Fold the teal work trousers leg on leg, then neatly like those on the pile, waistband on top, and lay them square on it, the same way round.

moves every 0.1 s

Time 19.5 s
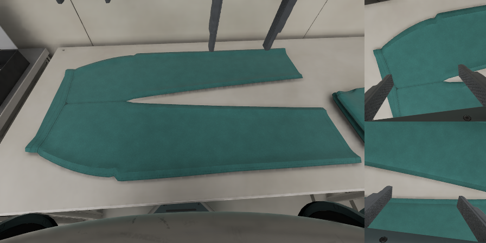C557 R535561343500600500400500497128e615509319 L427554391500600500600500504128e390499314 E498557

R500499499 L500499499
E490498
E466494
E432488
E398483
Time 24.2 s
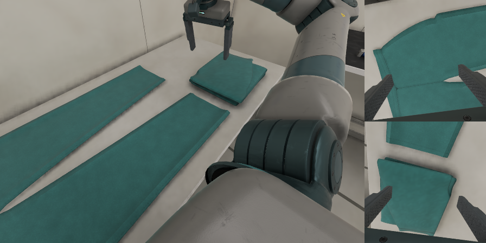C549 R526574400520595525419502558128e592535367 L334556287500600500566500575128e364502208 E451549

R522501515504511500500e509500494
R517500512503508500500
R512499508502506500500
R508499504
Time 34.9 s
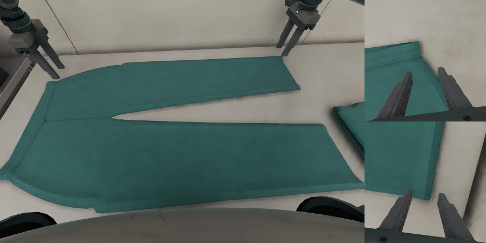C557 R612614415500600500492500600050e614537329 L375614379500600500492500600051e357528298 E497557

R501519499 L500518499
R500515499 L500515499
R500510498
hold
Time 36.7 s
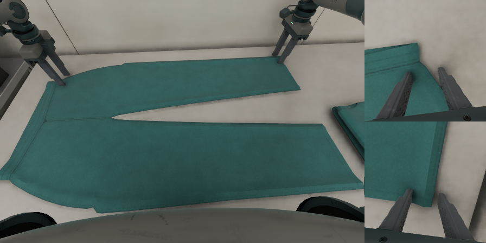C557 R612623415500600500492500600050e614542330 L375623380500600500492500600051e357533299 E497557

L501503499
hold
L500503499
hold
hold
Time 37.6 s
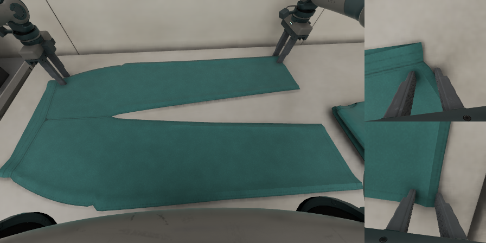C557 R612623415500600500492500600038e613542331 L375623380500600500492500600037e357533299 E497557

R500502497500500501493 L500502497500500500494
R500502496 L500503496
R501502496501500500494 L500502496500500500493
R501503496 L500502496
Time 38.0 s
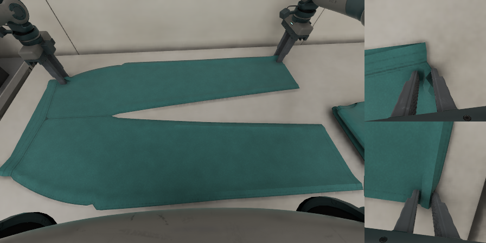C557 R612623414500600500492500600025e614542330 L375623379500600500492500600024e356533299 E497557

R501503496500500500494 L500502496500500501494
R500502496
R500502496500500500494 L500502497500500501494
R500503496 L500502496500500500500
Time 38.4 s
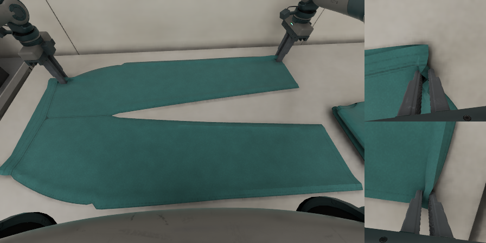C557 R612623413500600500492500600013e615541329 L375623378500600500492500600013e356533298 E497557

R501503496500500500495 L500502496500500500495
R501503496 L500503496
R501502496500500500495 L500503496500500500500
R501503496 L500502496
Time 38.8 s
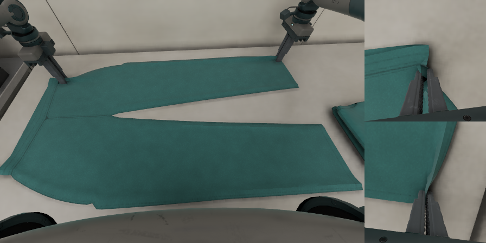C557 R612623413500600500492500600004e616541329 L375623378500600500492500600009e355533298 E497557

hold
R501502497
hold
R501503498
hold
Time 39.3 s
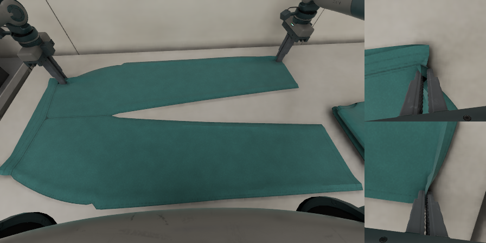C557 R612623412500600500492500600004e617541328 L375623377500600500492500600009e355533297 E497557

hold
R501502498
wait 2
R501499498 L499500497
R500496497 L500497497
R500491497 L500492496
R500486496 L500487495
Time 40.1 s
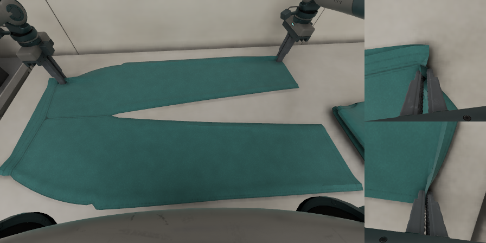C557 R612622412500600500492500600004e618540327 L375622376500600500492500600008e355532296 E497557

R501480495500501501500 L500482494
R501476493 L500479493
R501472491 L500476493
R501470490 L500473492
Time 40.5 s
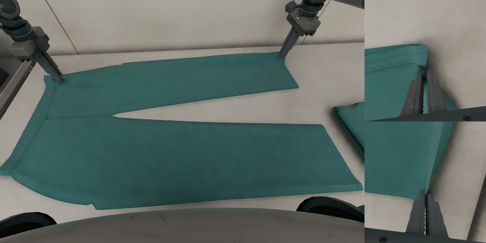C557 R612615410499600500492500600004e620536325 L375616375500600500492500600008e353530294 E497557

R501467487 L500471489
R502464485 L500469486
R502463482 L500469484e496486488
R502462479 L500469483
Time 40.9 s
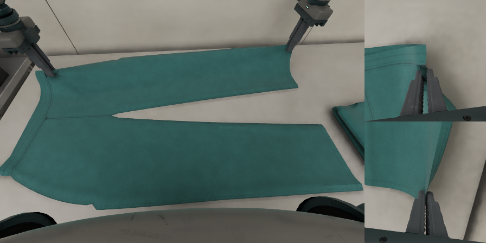C557 R612604406500600500492500600004e624530321 L375607371500600500492500600008e351526289 E497557

R502463478 L501471481
R502464476 L501473480
R502465475 L501475480
R501466474e512482483 L501476479
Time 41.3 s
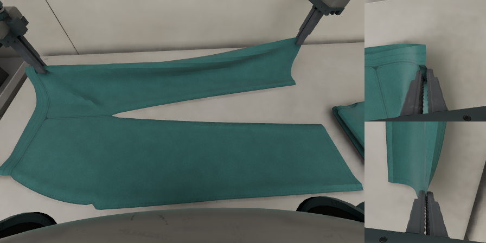C557 R613593399499600500492500600004e630524314 L375598365500600500492500600008e349523284 E497557

R502467474e511482482 L501477478
R502467473 L501477477
R502468471 L501479477
R502468470 L500480476
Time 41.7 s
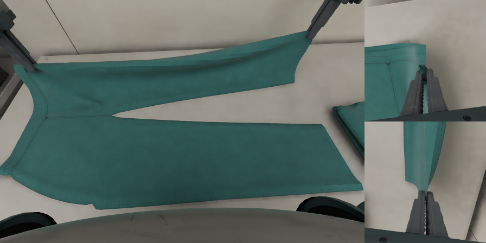C557 R613582390500600500492500600004e635518307 L376591358500600500492500600008e346521278 E497557

R502470469 L501482475
R502472468 L501483474e493497483
R502475466500500500500 L501485474501500500500e493498482
R502476465501500500500 L501487474
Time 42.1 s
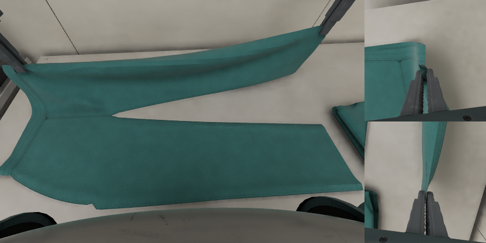C557 R614573381500600501492499600004e640515299 L376585351500600501492499600008e343521271 E497557

R502478464503500500500 L501488473503500501500
R503478463504500500500 L501489472503500501500
R503480462504500501500 L502490471504500501500
R503481460504500501500 L502491471504500500500
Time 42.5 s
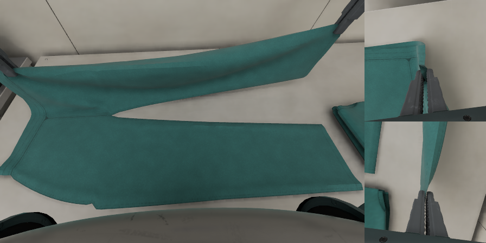C557 R614566369500600505492495600004e648516289 L377582342499600504492495600008e340523263 E497557

R503485460504500501500e519507468 L501493471504500500500
R503489459504500500500e519509466 L501495472505500500500
R503493459505500500500 L501497472506500501500
R503497459506500500500 L501498471507500501500
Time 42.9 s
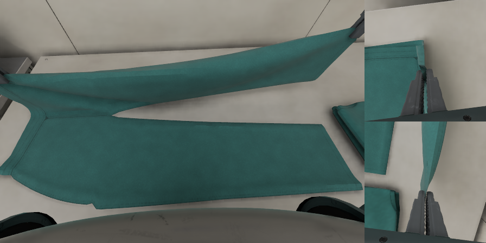C557 R615562356499599510492490599003e654519277 L377580333499599510492490599007e336529254 E497557

R503499461507500501500 L501499472507500501500
R503500463507500501500 L501500475507500501500
R502500467506500501500 L501500478506500501500
R502500471505500501500 L501501481505500501500
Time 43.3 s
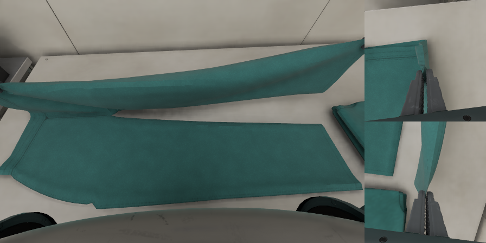C557 R616562344498598519492481598003e660528266 L378580325498598519492481598007e333537244 E497557

R501500475505500500500 L500501483504500500500
R501501479504500500500 L500501486504500500500
R501500483503500500500 L500501488
R501500487502500500500 L500501491502500501500
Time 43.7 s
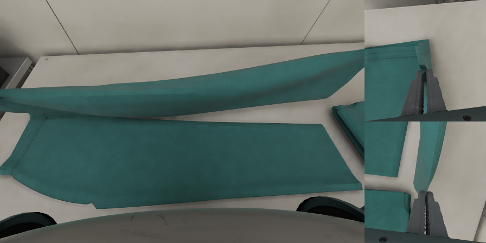C557 R616563337498597524492476597003e663534260 L378581320498597524492476597007e332542239 E497557

R501500492
L499499497501500500500
hold
hold
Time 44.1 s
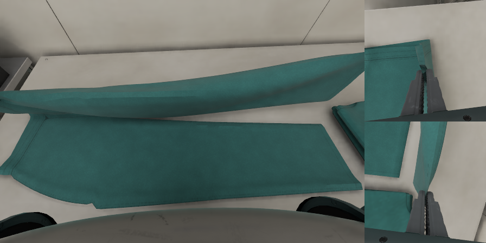C557 R616563335498597524492476597003e663535258 L378581319498597525492475597007e332544238 E497557

L500499499
hold
hold
hold
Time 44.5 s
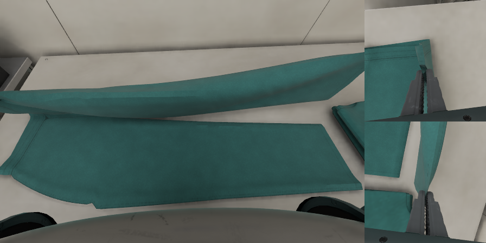C557 R616563335498597524492476597003e663535258 L378581319498597525492475597007e332544238 E497557

hold
hold
hold
hold
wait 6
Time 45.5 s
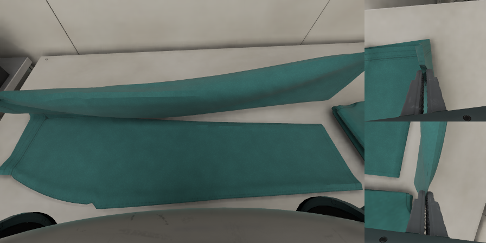C557 R616563335498597524492476597003e663535258 L378581319498597525492475597007e332544238 E497557

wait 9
R501499500 L499499500 B499500500
R501499501 L499499501 B498500500
R500498502 L499499502 B497500500
R500498503 L500499503 B496500500
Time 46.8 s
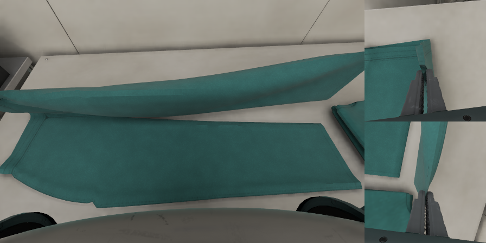C557 R616563336498597524492476597003e663535259 L378581320498597525493475597007e332543238 E497557

R500499505 L500499505 B495500500
R500499506 L499499506 B494500500
R500499507 L499499507 B493500500
R500498508 L499499508 B492500500
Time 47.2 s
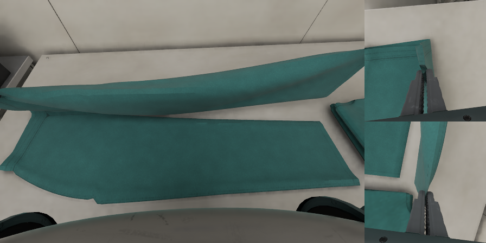C557 R616563338498597524492476597003e663534260 L378581322498597525492475597007e332542240 E497557

R500498509 L499499509 B491500500
R500499510 L499499510 B491500500
R500499512 L499499512 B490500500
R500499513 L498499513 B489500500
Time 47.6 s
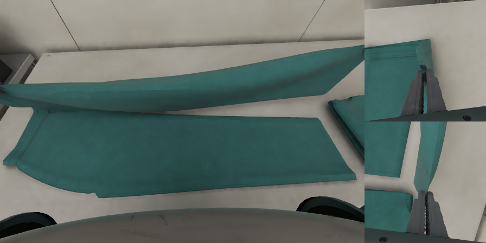C557 R616563342498597524492476597003e662532263 L378581326498597524493476597007e333540242 E497557

R499499514e496489508 L498499514 B487500500
R499498514 L498498514 B487500500
R499498515 L499498516e503486512 B486500500
R500498517 L499499517e504484513 B486500500
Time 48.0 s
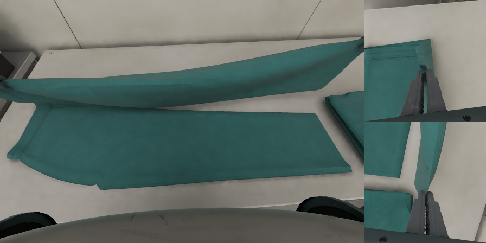C557 R616563347498597524492476597003e661529266 L377581331498597524493476597007e333537246 E497557

R500500518 L499499519e504485514 B485500500
R500499519 L499499518 B485500500
R499499519 L498498519 B484500500
R499498519 L498498519 B483500500
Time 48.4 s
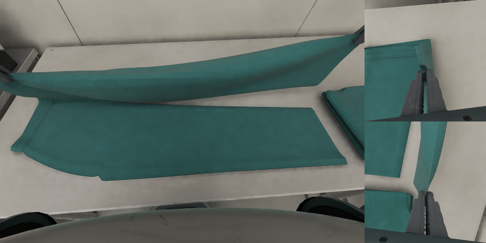C557 R615563354498597524492476597003e659526270 L377581338498597524493476597007e334533250 E497557

R499498520501500500500 L498498520 B482500500
R500498520 L498498520 B482500500
R500498521 L499498521 B483500500
R500499522 L499499522 B482500500
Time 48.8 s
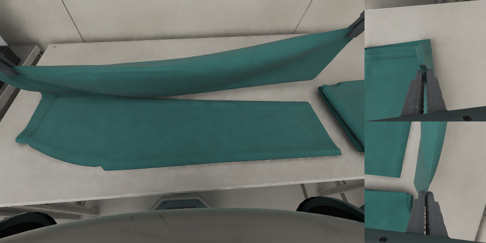C557 R615563361497597524493476597003e657523274 L377581345498597524493476597007e336529256 E497557

R499499522 L499499523 B482500500
R499499521 L498499522e508487519 B482500500
R499498521e490488515 L498498521 B482500500
R499499523 L498499522 B481500500
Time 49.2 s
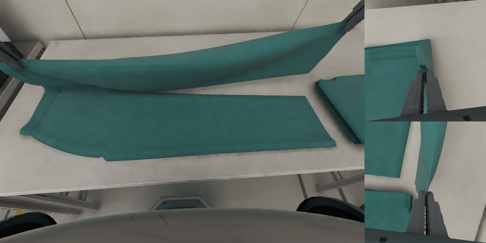C557 R615563369497597524493476597003e654520279 L376581352498597524493476597007e338525261 E497557

R500499522 L498498522 B481500500
R499498521 L498499522 B482500500
R499499521 L499499522 B482500500
R499499522 L499499522 B482500500
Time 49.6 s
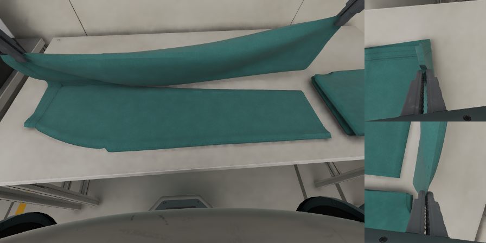C557 R614563376497597524492476597003e651517284 L376581360498597524493476597007e341523267 E497557

R499499521 L499499521 B482500500
R499498520 L498498520 B483500500
R499498520 L498499520 B483500500
R500498520 L498498520 B484500500
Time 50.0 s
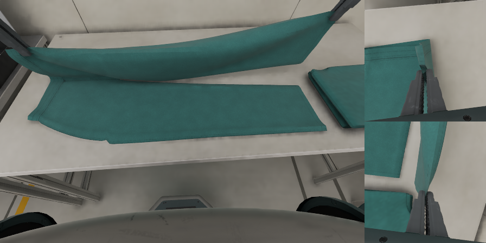C557 R614563383497597524492476597003e647516290 L375581367498597524492476597007e343521272 E497557

R500499519 L499499519e510492518 B484500500
R500499518 L499498518 B484500500
R499499518 L499499517 B485500500
R499498517 L499498516 B486500500
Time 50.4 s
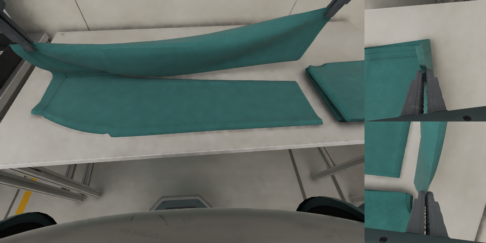C557 R614563390497597524492476597003e644515295 L375581374498597524493475597007e346519277 E497557

R499498517 L498499516 B487500500
R500499516 L499499516 B487500500
R500499514 L498498514 B488500500
R500499512 L499498513 B489500500
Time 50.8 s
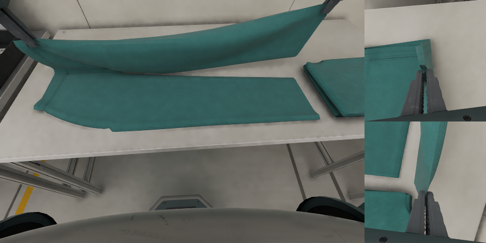C557 R613563395497597524493476597003e641514299 L375581379498597524492476597007e349518281 E497557

R500498511 L499499512 B490500500
R500498511 L499499511 B490500500
R500499510e490496510 L499499510 B491500500
R500498508 L499498508 B492500500
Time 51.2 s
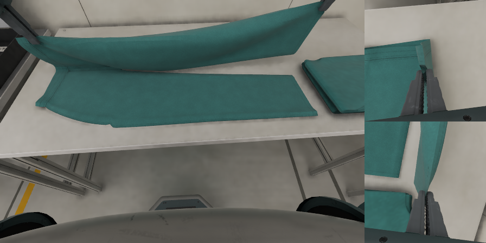C557 R613563399498597524492476597003e638513302 L375581383498597525492475597007e351518284 E497557

R500498507 L499499507 B494500500
R500499507 L499499506 B494500500
R500499506 L499499506 B495500500
R500499504 L500499504 B496500500
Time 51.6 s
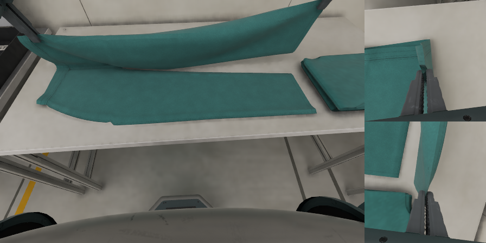C557 R613563401498597524493476597003e636512303 L375581385498597524493475597007e352518286 E497557

L500498502
R500498501 B499500500
hold
hold
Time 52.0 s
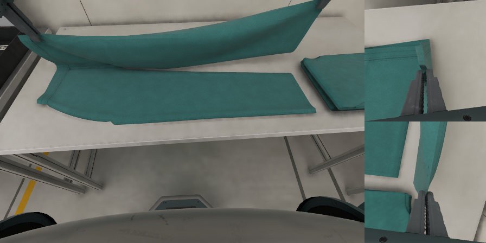C557 R613563402498597524492476597003e635512304 L375581386498597525493475597007e352518287 E497557

hold
R500499498 L500499499
L500499499
R500499499
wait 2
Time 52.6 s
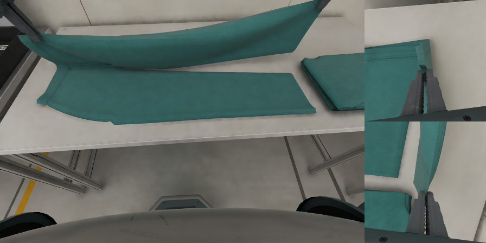C557 R613563402498597524492476597003e635512304 L375581386498597525493475597007e352518287 E497557

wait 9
R500501496 L500499497501500500500
R501503494501500500500 L500499496
R501506490503500500500 L500499494503500500500
R502508486504500500500 L501499492504500501500
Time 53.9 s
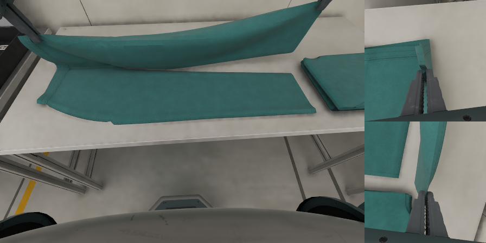C557 R613564401498597525492475596003e637513302 L375581385498597526492474596007e352518286 E497557

R502511482505500500500 L501500489505500501500
R502513479506500501500 L500501487506500501500
R503516475507500501500 L500502485507500501500
R503518472508500501500 L500504483507500501500
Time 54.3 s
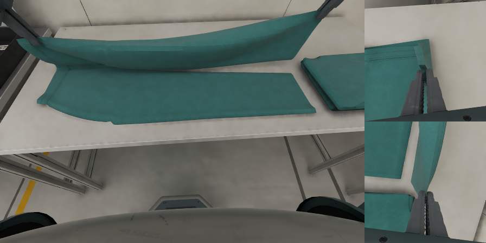C557 R614569395497595531493468595003e644517294 L375582382498595532493468594007e347520280 E497557

R503519469508500501500 L501505481508500501500
R503519467508500501500 L501506480508500500500
R502519467508500501500 L501508479508499500500
R502518466508500501500 L501510478508500500500
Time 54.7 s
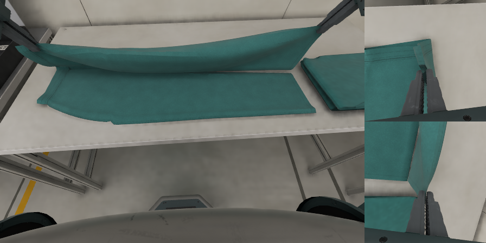C557 R614575385497591540493460591003e654525282 L375584376497591540493459591007e342525271 E497557

R501517466508500501500 L500513478508500501500
R502517465508500501500 L500515478508500501500
R501517466509500500500 L500516478508500501500
R502518467508500500500 L500516479508500501500
